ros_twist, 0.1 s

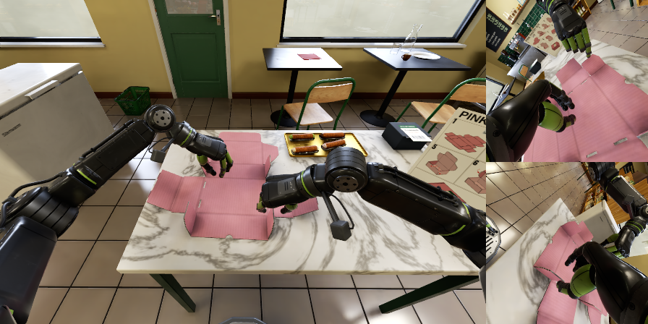R 388 -76 106, 25 -1 -97, 3 100 0, 22, tips 15 21 124, 15 72 125, 6 43 74, -10 40 67, -21 39 60. L 513 80 117, 8 -14 -99, 5 99 -13, 11, tips 15 -30 125, 24 -54 126, 6 -59 125, -10 -40 67, -22 -39 59. Base. Camera 105 1 548, 72 1 -69, 1 -100 0

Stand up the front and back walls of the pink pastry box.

right_twist: {linear: {x: 0.000, y: 0.000, z: 0.000}, angular: {x: 0.00, y: 0.00, z: 0.00}}
right_gripper: {position: 0.022}
right_thumb: {thumb_x: 0.000, thumb_y: 0.000, thumb_z: 0.000}
right_index: {index_x: 0.000, index_y: 0.000, index_z: 0.000}
right_middle: {middle_x: 0.000, middle_y: 0.000, middle_z: 0.000}
right_ring: {ring_x: 0.000, ring_y: 0.000, ring_z: 0.000}
right_little: {little_x: 0.000, little_y: 0.000, little_z: 0.000}
left_twist: {linear: {x: 0.000, y: 0.000, z: 0.000}, angular: {x: 0.00, y: 0.00, z: 0.00}}
left_gripper: {position: 0.002}
left_thumb: {thumb_x: 0.000, thumb_y: -0.018, thumb_z: 0.000}
left_index: {index_x: 0.000, index_y: 0.000, index_z: 0.000}
left_middle: {middle_x: 0.000, middle_y: 0.015, middle_z: 0.000}
left_ring: {ring_x: 0.000, ring_y: 0.000, ring_z: 0.000}
left_little: {little_x: 0.000, little_y: 0.000, little_z: 0.000}
cmd_vel: {linear: {x: 0.000, y: 0.000}, angular: {z: 0.00}}
